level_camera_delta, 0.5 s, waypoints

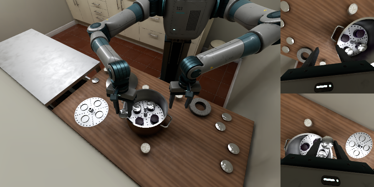R -107 589 320, -6 98 -17, -94 0 33, 57. L 185 600 364, 0 100 -5, -100 0 0, 74. Base. Camera 1586, -3 80 60, 100 4 0

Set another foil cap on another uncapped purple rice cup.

R574514515500500500498 L624541428494491499500 B500500500
